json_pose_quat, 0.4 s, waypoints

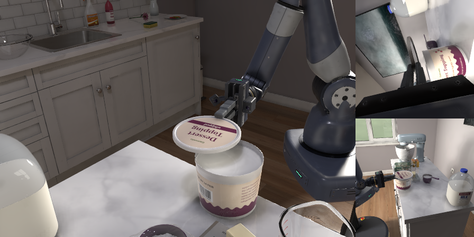R 410 147 146, 56 83 0, 0 0 -100, 9. Camera 526 815 487, -2 -89 -45, -100 5 -5
{"arm": {"position": [0.410, 0.147, 0.146], "rotation": [0.676, -0.676, 0.208, -0.209], "gripper": 0.009}}

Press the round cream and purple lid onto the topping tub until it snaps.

{"arm": {"position": [0.374, 0.183, 0.142], "rotation": [0.686, -0.686, 0.171, -0.171], "gripper": 0.000}}
